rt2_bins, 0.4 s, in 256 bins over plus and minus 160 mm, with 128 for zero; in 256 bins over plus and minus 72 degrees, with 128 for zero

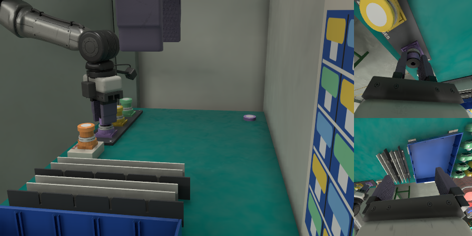R 385 -229 280, 0 0 -100, 0 -100 0, 94. L 156 210 54, 0 0 -100, 79 -62 0, 28. Base. Camera 467 -595 302, -15 95 -29, 99 16 -1

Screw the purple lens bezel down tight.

0 128 128 128 128 128 128 0 128 129 128 128 129 42 190 128 128 128
